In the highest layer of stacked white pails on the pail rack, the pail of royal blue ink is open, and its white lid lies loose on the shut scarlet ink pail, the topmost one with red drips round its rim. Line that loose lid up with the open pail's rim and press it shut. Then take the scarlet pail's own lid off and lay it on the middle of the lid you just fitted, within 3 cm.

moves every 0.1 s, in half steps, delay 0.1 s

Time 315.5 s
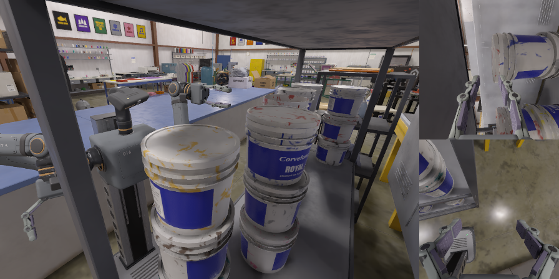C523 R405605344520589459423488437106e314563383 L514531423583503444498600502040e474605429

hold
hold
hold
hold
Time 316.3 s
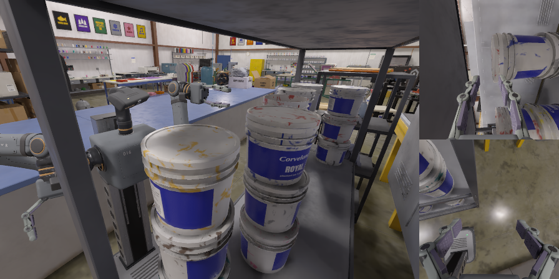C523 R405605344520589459423488437106e314563382 L514531423583503444497600502040e474605428

hold
hold
hold
hold
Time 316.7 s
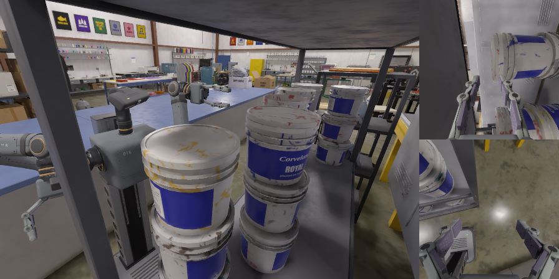C523 R405605344520589459423488437106e314563382 L514531423583503444497600502040e474605428

done
